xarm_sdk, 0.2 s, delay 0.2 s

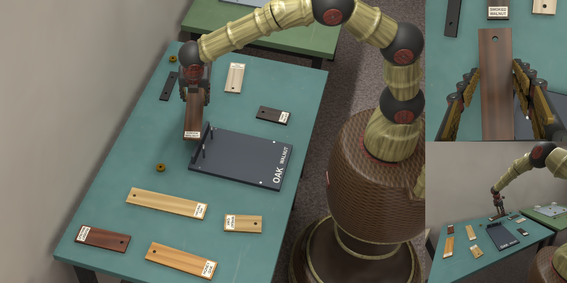R 649 -158 121, 1 -34 -94, -100 4 -2, 56. Base. Camera 580 1215 1487, 1 -65 -76, -100 0 -1
arm.set_servo_cartesian([648.6, -157.7, 121.0, -178.7, -20.0, -92.5])
arm.set_gripper_position(360)
base.move(0.0, 0.0, 0.0)

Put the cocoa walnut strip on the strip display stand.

arm.set_servo_cartesian([595.2, -106.8, 133.5, -178.3, -20.4, -58.0])
arm.set_gripper_position(300)
